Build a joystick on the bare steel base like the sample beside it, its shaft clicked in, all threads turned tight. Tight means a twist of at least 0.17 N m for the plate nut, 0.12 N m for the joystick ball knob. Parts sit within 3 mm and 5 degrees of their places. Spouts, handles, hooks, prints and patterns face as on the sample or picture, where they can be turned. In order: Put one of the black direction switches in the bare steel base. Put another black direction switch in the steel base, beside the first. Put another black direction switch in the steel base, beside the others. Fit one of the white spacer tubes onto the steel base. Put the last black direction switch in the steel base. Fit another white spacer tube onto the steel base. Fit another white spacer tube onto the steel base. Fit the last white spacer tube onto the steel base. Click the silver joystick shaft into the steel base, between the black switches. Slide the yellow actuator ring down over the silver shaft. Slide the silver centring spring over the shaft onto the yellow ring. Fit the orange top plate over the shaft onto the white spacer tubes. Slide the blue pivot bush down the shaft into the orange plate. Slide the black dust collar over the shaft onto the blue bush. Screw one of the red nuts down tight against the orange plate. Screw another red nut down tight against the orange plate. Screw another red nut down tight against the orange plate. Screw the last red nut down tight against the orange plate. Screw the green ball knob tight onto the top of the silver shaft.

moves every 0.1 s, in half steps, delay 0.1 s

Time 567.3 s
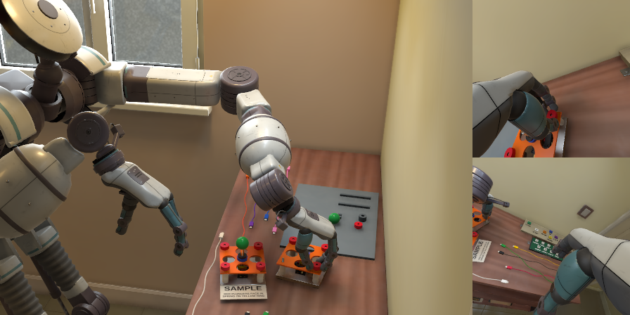C527 R461686527501600500592500461119t521486652i530630654m506630655e348690491 L554748587501600501400501491011t522456652i534423654m508426653e507668696

L505498502497590503500t501478492m500509496e499496583
L505498502496584501500t501480493i498512496m500508496
L504498501498578501500t501482494i498511497m500507497
L504498501498570501500t501483494e498504537
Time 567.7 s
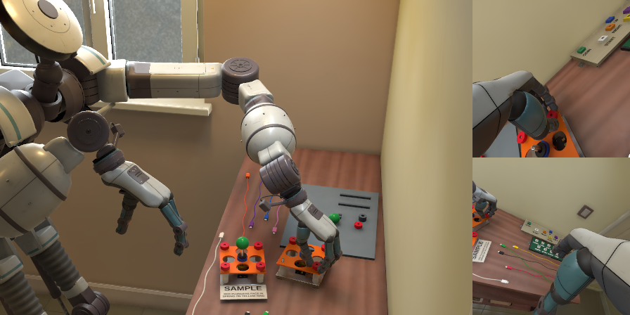C527 R461685527501600500592499461119t521486652i530630654m506630655e348689491 L554747587501600500414501552012t522457652i534423654m509426653e507667712

L504498501496566501500t501484494i498510497m500507497
L504498499497562503500t501484495m500506497
L504498499499560503500
L504498499499558503500
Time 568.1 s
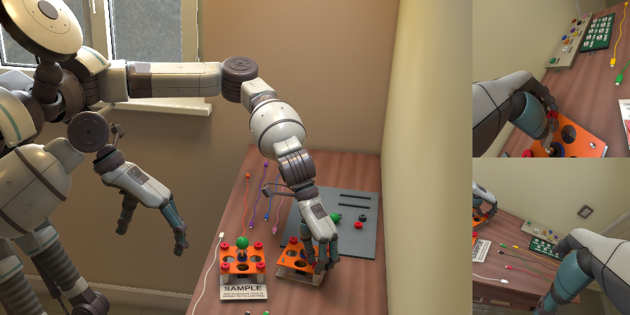C527 R461686527501600500592499461119t521486652i530630654m506630655e348690491 L555747587501600499448501585013t522457652i534423655m509425653e507669718

L502498499498560501500e500538487
L501498497500564500500
L501498497500566500500
L501500497501564502500
